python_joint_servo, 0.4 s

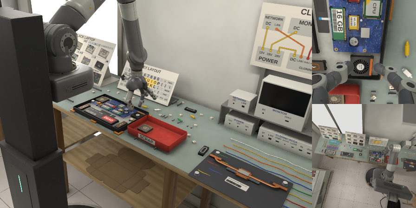R joints -2 49 -4 118 10 15 -15, 508 -14 67, 1 0 -100, 100 -4 1, 41, tips 0 -33 176, 30 125 157, 0 31 178, -30 124 157. Torso joints 908. Base. Camera -566 -876 768, 74 50 -45, 59 -81 6
arm.servo_j([-0.039, 0.858, -0.074, 2.057, 0.172, 0.260, -0.268])
arm.gripper.move(0.041)
arm.move_thumb(0.000, -0.033, 0.176)
arm.move_index(0.030, 0.125, 0.157)
arm.move_middle(0.000, 0.031, 0.178)
arm.move_ring(-0.030, 0.124, 0.157)
torso.move(0.908)
base.move(0.000, 0.000, 0.000)

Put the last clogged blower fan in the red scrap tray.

arm.servo_j([-0.280, 0.869, -0.105, 2.025, 0.222, 0.297, -0.114])
arm.move_thumb(0.000, -0.034, 0.176)
